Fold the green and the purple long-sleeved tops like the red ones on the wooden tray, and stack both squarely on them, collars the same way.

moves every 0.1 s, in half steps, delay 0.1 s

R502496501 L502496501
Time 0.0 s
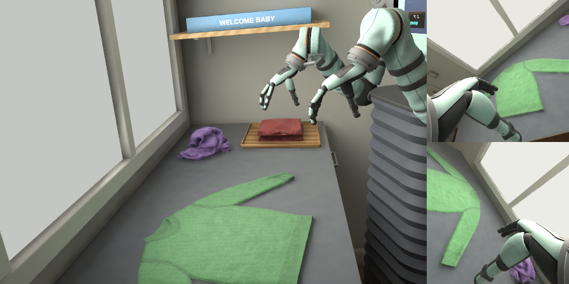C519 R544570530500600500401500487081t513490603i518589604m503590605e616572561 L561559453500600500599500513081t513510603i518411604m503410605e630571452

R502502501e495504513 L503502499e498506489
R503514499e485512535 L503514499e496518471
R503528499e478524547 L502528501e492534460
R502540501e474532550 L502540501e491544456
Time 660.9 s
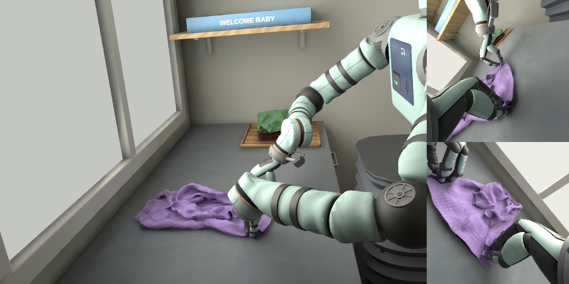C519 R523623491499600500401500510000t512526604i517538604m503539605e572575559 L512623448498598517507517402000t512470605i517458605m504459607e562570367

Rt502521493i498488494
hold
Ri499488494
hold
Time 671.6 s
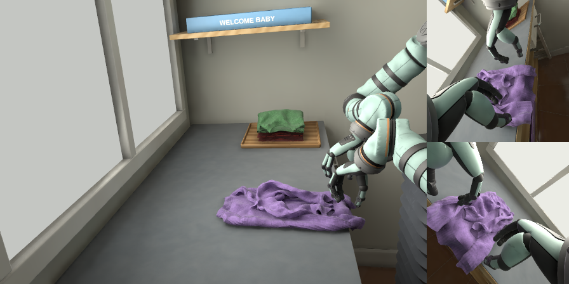C519 R574609484500600500400500509032t512517605i518562605m503561606e609582554 L569609452500600500563500422031t513482604i518438605m503439605e599575362

R439472526501494503500 L431472506502482501500
R432476526499494504500 L427476506501482503500
R432480526499494504500 L426480504501484503500
R435486525500494504500 L430486505503484503500
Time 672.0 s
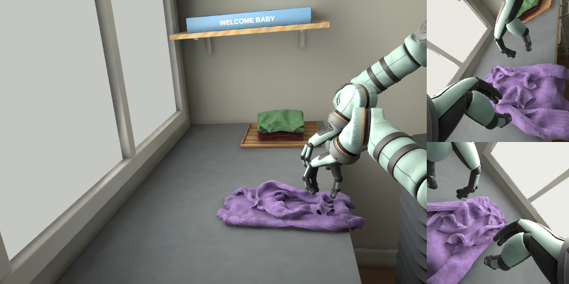C519 R560603489498600500400498505032t512517605i518562605m503561606e604574559 L553603453499600501572501431031t513482604i518438605m503439605e591572366

R438492521500494504500e486470514 L434492505502484505500
R441496520500496504500e487474512 L437496504500484504500
R443498519499496504500 L440498505501486503500
R443500519499496504500 L440500507501488503500
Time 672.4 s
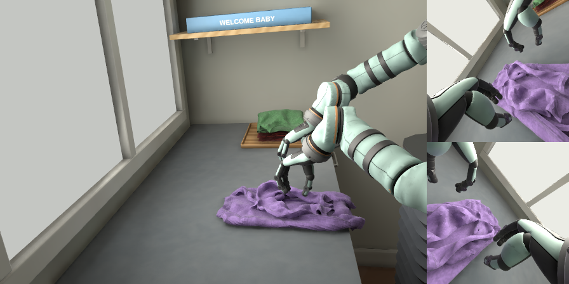C519 R545602494496600500400496501032t512517605i518562605m503561606e601568562 L537602453497600502580503440031t513482604i518438605m503439605e586571371

R443502519500496504500 L440504507500488504500
R442506518500496504500 L440506505502486505500
R442508517499496504500 L440508505502486505500
R442510517499496504500 L440512507500488504500
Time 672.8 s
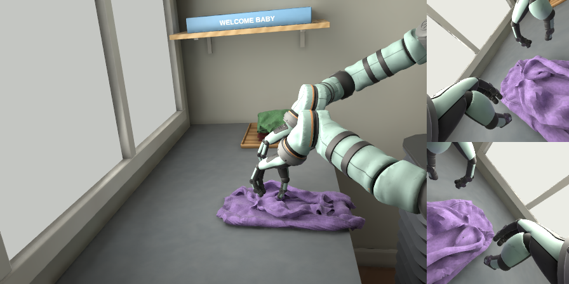C519 R532603498494600500400494497032t512517605i518562605m503561606e599565562 L523603455495600503586505449031t513482604i518438605m503439605e582572377

R447514516 L446514507500490504500
R455514513500498504500 L456512504501490503500
R467510509 L466510504501492503500
R481506506 L480506503
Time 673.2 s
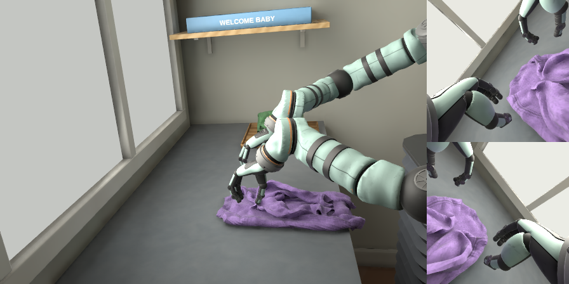C519 R519607501492600500400492495032t512517605i518562605m503561606e596563559 L511607456494600503590507456031t513482604i518438605m503439605e578572384

R493502502 L491502501
L498498499
R502496501
hold
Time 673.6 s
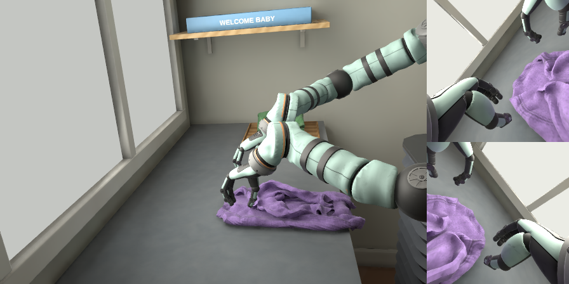C519 R516608502492600500400492495032t512517605i518562605m503561606e595563557 L507608456493600504590508458031t513482604i518438605m503439605e577572386

hold
R494502498t500501500i500498500m500499500 L497500507500498500500t500498500i500501500m500501500
R487506495500502500500 L491506514500496500500t500492499i500505499m500503499
R481512493500504500500 L487512518500496500500t500497500i500502500m500502500
R475518493500504500500 L483518521500496500500t500501500m500501500
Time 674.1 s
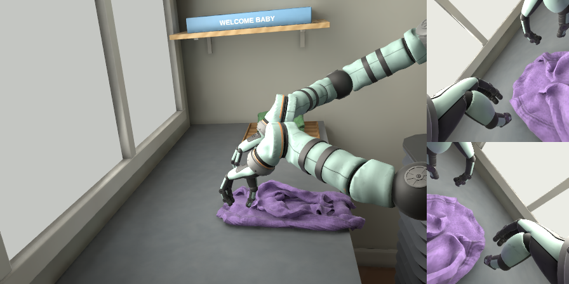C519 R514609501492600500400492496030t512518605i518560605m503561606e595563555 L506609458493600503591508459028t513480604i518440605m503440605e577573388

R475522493500504500500 L483522521500496500500t500504501i500498501m500499500
R481524493501504498500 L487522518498496499500
R488524493499504497500 L492524516498496499500
R489526494499504497500 L496526511499496497500
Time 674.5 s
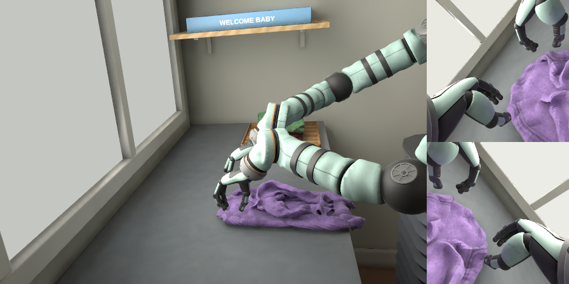C519 R509615499493600500400493499030t512518605i518560605m504560606e592564548 L502614462494600503592507462029t513481604i518440606m503440605e575574395

R493528497 L497530507
R494530498501502498500 L497530507499498497500
R499526497501502496500 L499524504499498497500
R501516498 L501516503499498497500
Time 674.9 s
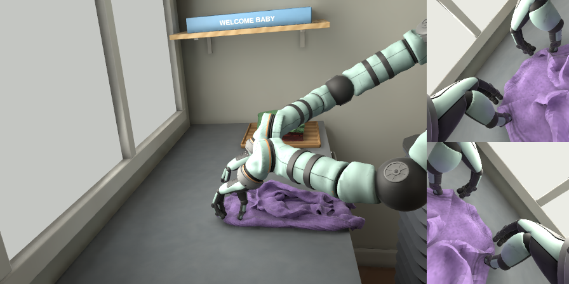C519 R507622498495600500400495501030t512518605i518560605m504560606e591565542 L501622464496600502593505464030t513482605i518439606m503440605e575575400

R503506499 L504508501
Rt502501500
R501506503498500499500 Lt501500500
hold
